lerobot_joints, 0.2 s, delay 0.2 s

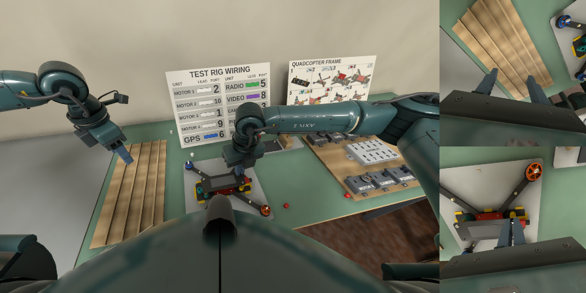R joints 86 29 -96 114 -96 84 -115, 374 -66 66, 0 0 -100, 35 -94 0, 5. L joints 118 67 -117 122 -82 84 16, 377 286 149, 1 0 -100, -59 -81 -1, 62. Torso joints 373. Base. Head 0 48. Camera 108 0 479, 67 0 -74, 0 -100 0
{"right_j1.pos": 85.8, "right_j2.pos": 28.9, "right_j3.pos": -95.7, "right_j4.pos": 113.8, "right_j5.pos": -96.5, "right_j6.pos": 84.4, "right_j7.pos": -114.8, "right_grip.pos": 5, "left_j1.pos": 118.5, "left_j2.pos": 67.2, "left_j3.pos": -116.9, "left_j4.pos": 122.1, "left_j5.pos": -81.8, "left_j6.pos": 83.9, "left_j7.pos": 16.1, "left_grip.pos": 56, "t1.pos": 372.9, "forward.pos": 0.0, "left.pos": 0.0, "turn_left.pos": 0.0, "pan.pos": 0.1, "tilt.pos": 47.9}

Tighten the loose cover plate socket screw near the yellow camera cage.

{"right_j1.pos": 84.6, "right_j2.pos": 29.0, "right_j3.pos": -94.3, "right_j4.pos": 113.8, "right_j5.pos": -97.2, "right_j6.pos": 85.6, "right_j7.pos": -58.0, "right_grip.pos": 0, "left_j1.pos": 118.5, "left_j2.pos": 67.2, "left_j3.pos": -116.9, "left_j4.pos": 122.1, "left_j5.pos": -81.7, "left_j6.pos": 84.0, "left_j7.pos": 16.1, "left_grip.pos": 56, "t1.pos": 372.4, "forward.pos": 0.0, "left.pos": 0.0, "turn_left.pos": 0.0, "pan.pos": 0.0, "tilt.pos": 47.9}
